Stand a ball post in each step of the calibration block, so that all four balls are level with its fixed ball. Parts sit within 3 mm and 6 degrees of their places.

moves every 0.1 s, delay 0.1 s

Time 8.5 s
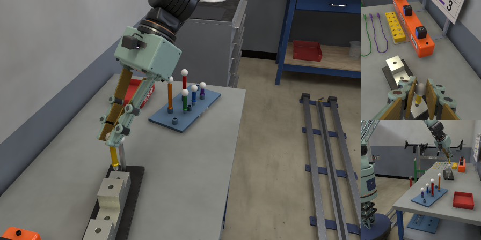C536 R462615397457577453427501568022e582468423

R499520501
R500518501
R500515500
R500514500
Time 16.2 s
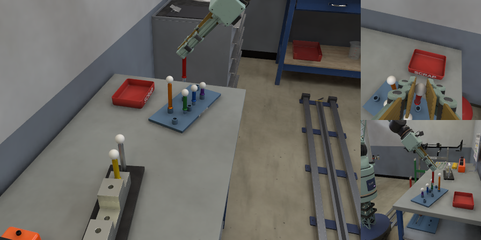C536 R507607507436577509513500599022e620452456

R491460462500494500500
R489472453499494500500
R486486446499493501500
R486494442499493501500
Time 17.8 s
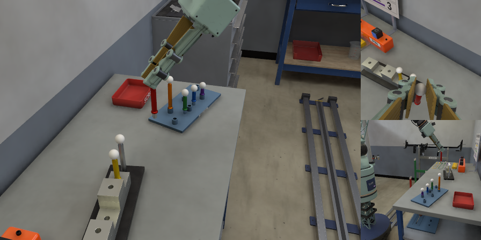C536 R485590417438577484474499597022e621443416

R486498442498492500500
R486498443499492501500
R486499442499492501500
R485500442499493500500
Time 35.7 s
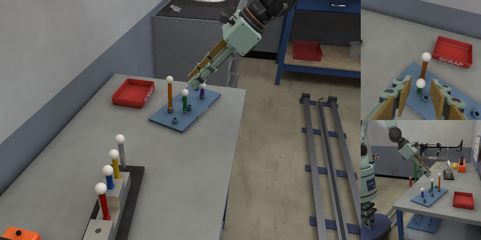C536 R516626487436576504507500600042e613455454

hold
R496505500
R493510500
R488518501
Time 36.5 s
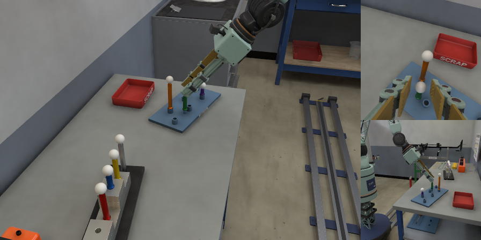C536 R509635487436577505507500600042e603462458

R493510501
R496506500
R499502500
hold
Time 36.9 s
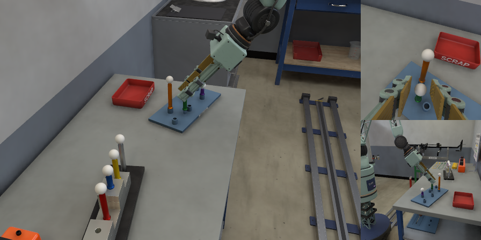C536 R508638487436577505507500600042e600464459

hold
R500500500500500500460
R500500500500500500460
R500500500500500500460
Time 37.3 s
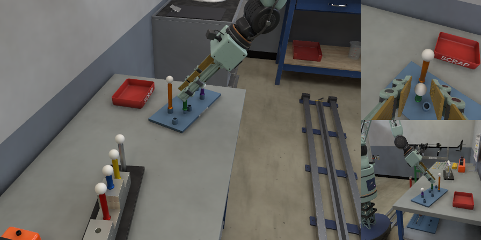C536 R508638487436577505507500600040e600464459

R500500500500500500460
hold
hold
hold
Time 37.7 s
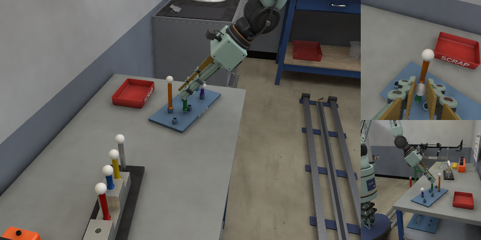C536 R508638487436577505507500600022e600464459

hold
R500492500
R500484500
R500474497500499500500
R498469493500498500500
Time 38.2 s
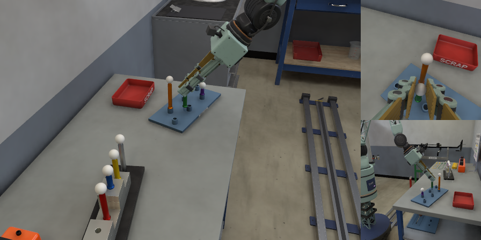C536 R508632487436576505507500600022e604461457

R495467480499495500500
R491470466499493500500
R487479454500492500500
R486486448500490500500
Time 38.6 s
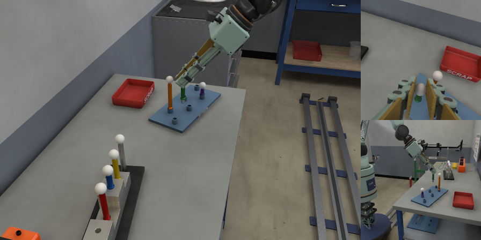C536 R504620475436577500499499600022e611454447

R486491446499489500500
R485494447499488500500
R486495446499487501500
R486496445498486501500
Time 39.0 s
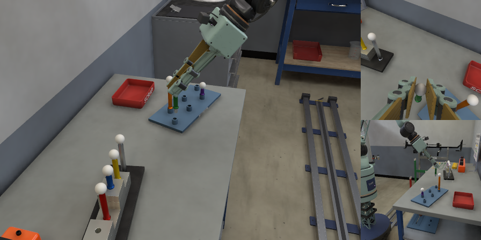C536 R499617456437577492486499599022e610452439

R486496445498486501500
R486496446498486500500
R486496446498485500500
R486495446498485500500
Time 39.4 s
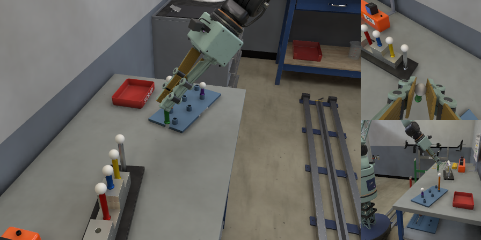C536 R492615431440577479466499594022e606452430

R485495445498485501500
R485495445499485501500
R486495446499485501500
R486495446498485500500
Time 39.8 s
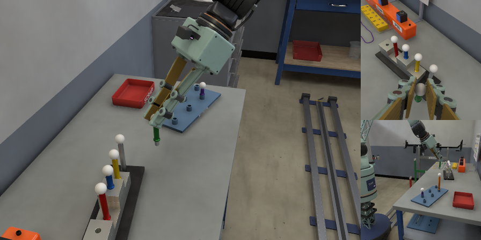C536 R486613409445577468448499585022e602454422

R486495446498486500500
R486496445498486500500
R486495445498487501500
R486495446498487501500
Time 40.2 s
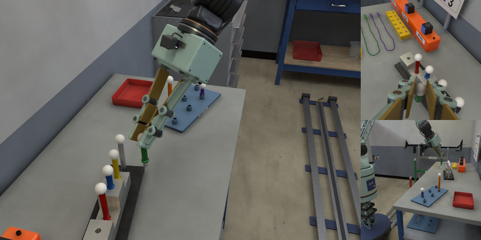C536 R480611387453578458433500574022e596456415

R485495446498488501500
R485496447499489501500
R485496449499490501500
R484497454498492501500
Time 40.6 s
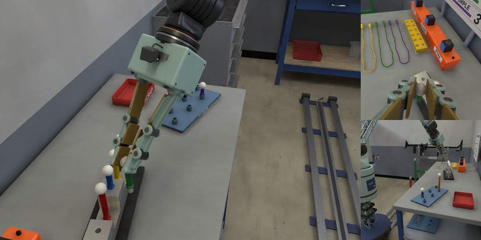C536 R473609365460578451422500563022e590460406

R483500465498494501500
R482502478498495501500
R478507492498496501500
R474511500498497501500
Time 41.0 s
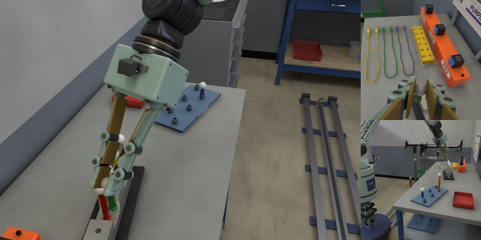C536 R466610355464578448418500557022e583466402

R477513502
R483511502
R491507501
hold
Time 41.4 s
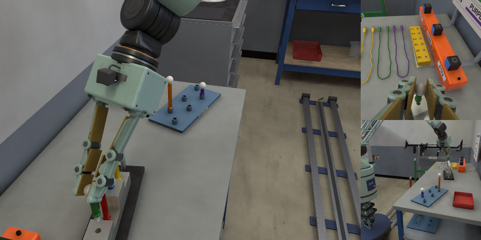C536 R458615356465577446416501555022e576472403

hold
R500500500
hold
R500500500500499500500
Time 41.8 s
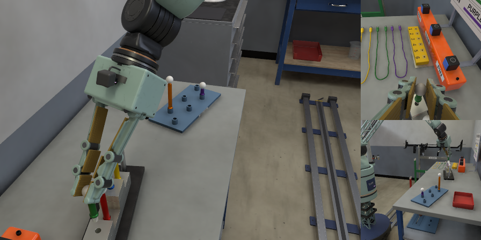C536 R458615356464577446417500555022e577471403

R500504500
R500512500
R500518500
R500519500
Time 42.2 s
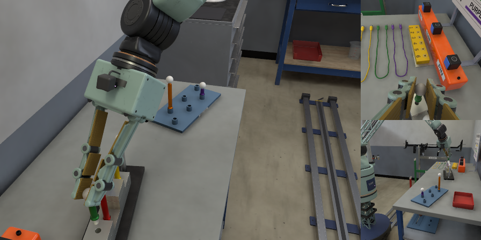C536 R458619355465577446416500555022e574474403

R500516500
R500514500
R500513500
R500512500
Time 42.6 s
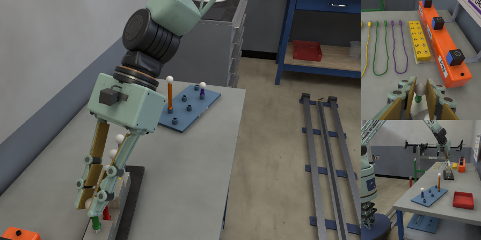C536 R458625356465576446416500555022e571477403

R500509500
R500504500
hold
R500500500
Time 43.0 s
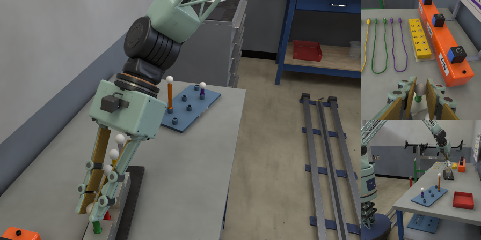C536 R458627356465576446416500555022e570478403

hold
R500500500500500500520
hold
hold
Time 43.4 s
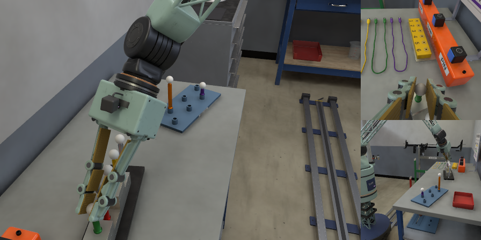C536 R458627356465577446416500555033e570478403

hold
hold
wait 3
R501493502
R503484506
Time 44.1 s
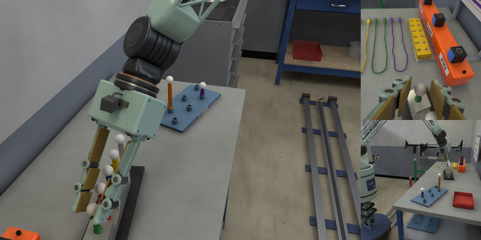C536 R458627356465577446416500555042e571477403

R507471511
R510463516
R514458522
R518458527
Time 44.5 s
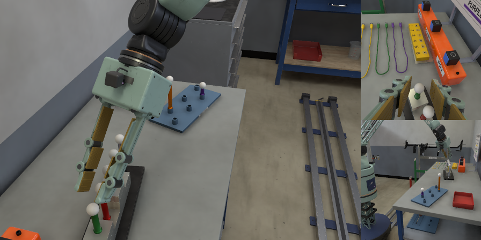C536 R462613362464576446417499555042e580468407

R519463529
R518467527
R513476521
R509484514
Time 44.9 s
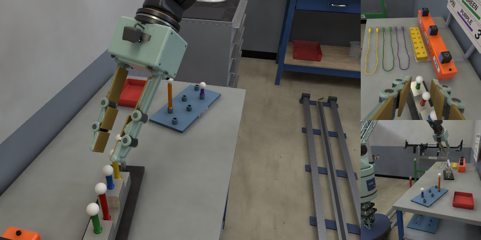C536 R469599373463576446417499555042e591460412

R504493507
hold
hold
hold
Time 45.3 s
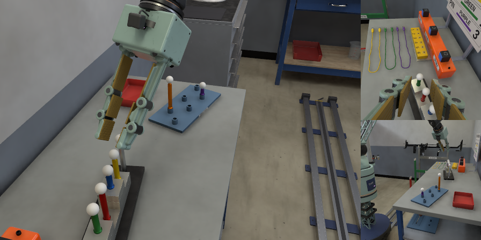C536 R470597374465577446416500555042e593459413

hold
hold
hold
hold
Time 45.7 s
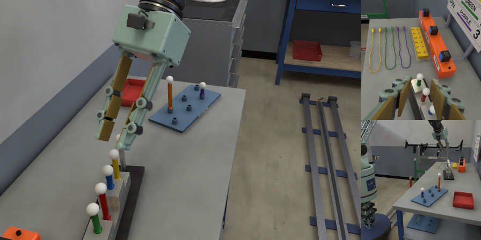C536 R470597374465577446416500555042e593459413

hold
hold
hold
hold
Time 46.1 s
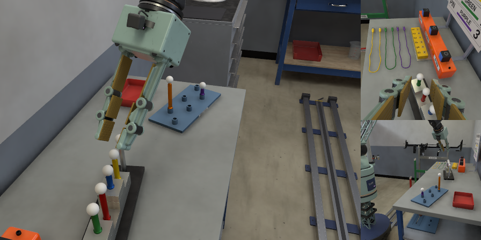C536 R470597374465577446416500555042e593459413

done
